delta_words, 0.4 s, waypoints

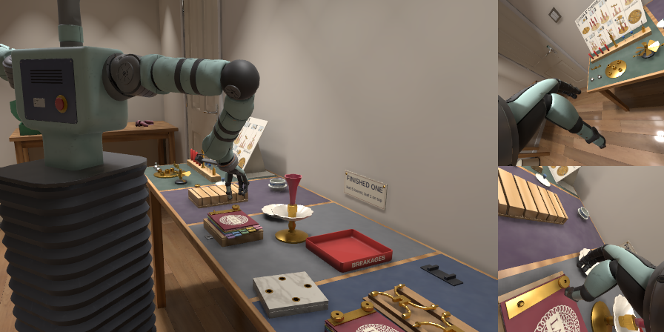R -43 383 1240, 0 100 0, 60 0 80, 42, tips 12 12 104, 18 67 105, 4 66 105. L -682 184 1726, 0 100 0, -49 0 -87, 81, tips 13 10 103, 18 -89 104, 3 -90 105. Base. Camera 1289, 0 23 97, 100 0 0

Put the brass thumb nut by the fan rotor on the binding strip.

R left 58 down 1 away 147 ccw 6 open 1t500500500i500500500m500500500 L right 0 B500500500
